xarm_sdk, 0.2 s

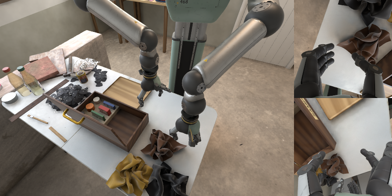R 470 -153 144, 0 1 -100, -74 67 0, 94, tips 0 -57 145, 23 103 129, 0 55 147, -23 103 129. L 626 24 95, 1 -1 -100, 14 -99 1, 46, tips 0 33 145, 23 -31 147, 0 -31 147, -23 -31 146. Base. Camera 978 -32 729, -65 -18 -74, -22 97 -4
right.set_servo_cartesian([469.9, -152.9, 144.3, 179.8, 0.5, -132.3])
right.set_gripper_position(632)
right.move_thumb(0.0, -56.9, 145.1)
right.move_index(23.0, 102.8, 128.9)
right.move_middle(0.0, 54.5, 146.6)
right.move_ring(-23.0, 102.7, 129.0)
left.set_servo_cartesian([625.7, 24.2, 94.8, 179.5, -0.3, 7.9])
left.set_gripper_position(308)
left.move_thumb(0.0, 32.6, 144.9)
left.move_index(23.0, -31.2, 146.6)
left.move_middle(0.0, -30.8, 146.6)
left.move_ring(-23.0, -31.1, 146.5)
base.move(0.0, 0.0, 0.0)

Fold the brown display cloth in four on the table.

right.set_servo_cartesian([469.4, -153.2, 144.5, 179.8, 0.5, -132.4])
right.set_gripper_position(636)
right.move_thumb(0.0, -57.7, 145.1)
right.move_index(23.0, 102.9, 129.4)
right.move_middle(0.0, 55.3, 146.5)
right.move_ring(-23.0, 103.2, 128.6)
left.set_servo_cartesian([626.1, 24.3, 94.6, 179.5, -0.3, 7.9])
left.set_gripper_position(310)
left.move_thumb(0.0, 32.9, 145.7)
left.move_index(23.0, -30.3, 146.6)
left.move_middle(0.0, -30.1, 146.7)
left.move_ring(-23.0, -30.2, 146.5)
